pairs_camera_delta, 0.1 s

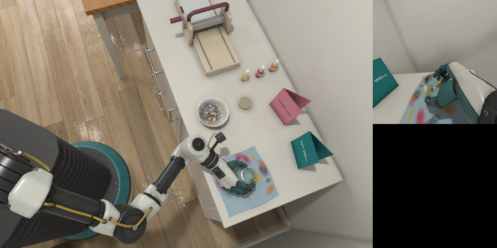R 213 180 901, 81 13 58, 22 84 -50, 55, tips 17 11 125, 21 82 125, 4 81 125, -13 78 121, -28 75 109. Camera 1751, 3 -31 -95

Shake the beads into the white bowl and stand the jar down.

position x=-2 y=-1 z=-1 grip=+20 thumb thumb_x=-1 thumb_y=-15 thumb_z=-1 index index_x=+0 index_y=+14 index_z=+0 middle middle_x=+0 middle_y=+14 middle_z=+0 ring ring_x=+0 ring_y=+15 ring_z=+0 little little_x=+0 little_y=+17 little_z=-1
